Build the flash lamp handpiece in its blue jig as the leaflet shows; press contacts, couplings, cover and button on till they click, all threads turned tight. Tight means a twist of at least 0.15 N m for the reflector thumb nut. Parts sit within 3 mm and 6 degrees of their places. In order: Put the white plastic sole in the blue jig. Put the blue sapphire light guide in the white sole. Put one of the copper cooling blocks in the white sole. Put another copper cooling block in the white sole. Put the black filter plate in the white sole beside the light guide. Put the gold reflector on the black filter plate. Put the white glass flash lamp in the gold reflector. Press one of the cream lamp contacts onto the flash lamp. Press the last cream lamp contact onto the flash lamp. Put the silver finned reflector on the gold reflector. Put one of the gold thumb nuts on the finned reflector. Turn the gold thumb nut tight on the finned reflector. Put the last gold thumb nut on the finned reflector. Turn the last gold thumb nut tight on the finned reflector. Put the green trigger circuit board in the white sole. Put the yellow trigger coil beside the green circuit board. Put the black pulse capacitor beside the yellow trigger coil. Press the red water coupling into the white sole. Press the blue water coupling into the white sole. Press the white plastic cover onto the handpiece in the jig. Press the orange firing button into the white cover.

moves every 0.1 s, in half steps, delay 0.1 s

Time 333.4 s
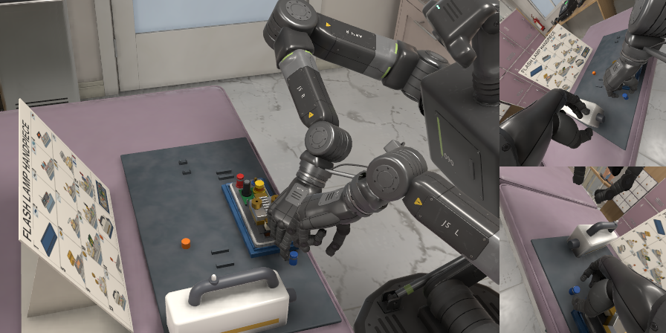C537 R529726486500600500435500424019t515523624i515571625m506544574r490540566l479539559e526649577 L535692453500600499593500464025t515473624i524433625m506433625r490460566l478461559e615660393

R502518501t500504500i500496500
Rt500504500i500496500
Rt500504500i500496500
Rt500504500i500496500
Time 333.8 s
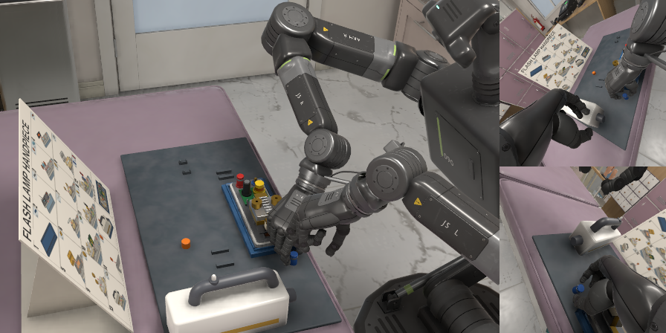C537 R529729486500600500435500424013t515527624i516567625m507544574r490540566l479539559e526651576 L535692453500600499593500464025t515473624i524433625m506433625r490460566l478461559e615660393

R501498502t500504500i500496500
Rt500504500i500496500
Rt500504500i500496500
Rt500504500i500496500
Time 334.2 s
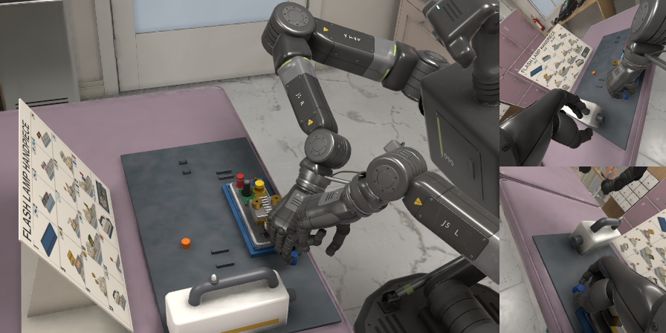C537 R529729486500600500435500424006t515532624i516562625m507544574r490540566l479539559e526651576 L535692453500600499593500464025t515473624i524433625m506433625r490460566l478461559e615660393

Rt500504500i500495500
R501492502t500503499i500496499
R501460502t501510497i502491497m500500498r500501498l500500498
R498424508t502516494i503485494m500500497r500500497e518452517
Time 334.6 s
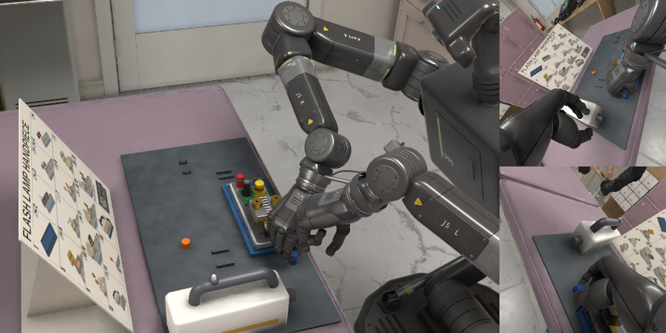C537 R529728486500600500435500424004t515533625i515560626m506544574r490540566l479539559e526651576 L535692453500600500593500464025t515473624i524433625m506433625r490460566l478461559e615660393

R489398532t502517494i503485494l501500497e528440549 L501496502
R483396562t501517494i502484494m500500497r500500497e533446584
R472406592m500500497r500500497l501500498
R465422611m500500497l500500498
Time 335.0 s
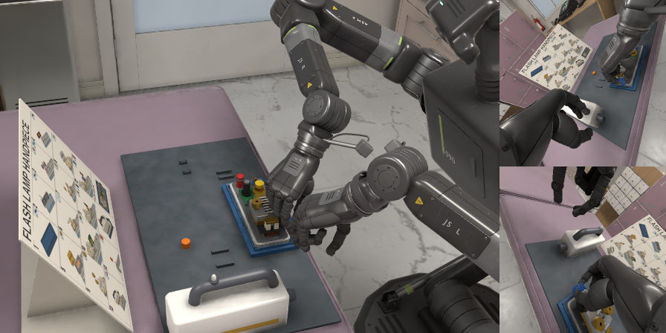C537 R525707496499600500435499424002t515534624i516559625m507544570r491540562l480539556e532639592 L535692453500600500593500464025t515473624i524433625m506433625r490460566l478461559e615659393

R459444624m500500497r500500497l500500498
R457468631e550530632
R459504634m500500497r499501497l500501498e551550622
R459532626e550562610
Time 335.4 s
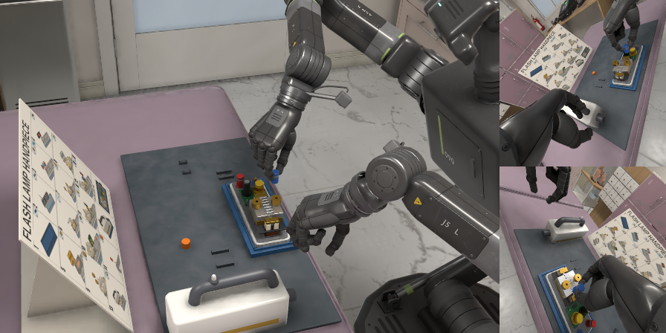C537 R517700521500600499435499424002t515534624i516560625m507544567r490540559l479540554e542645619 L535692453500600499593500464025t515473624i524433625m506433625r490460566l478461559e615660393

R465552611t502517494m500500497l500501498e544568587
R470554591e539560567
R484556558m500501498r500501499l500501499e525538538
R492550527e508522515
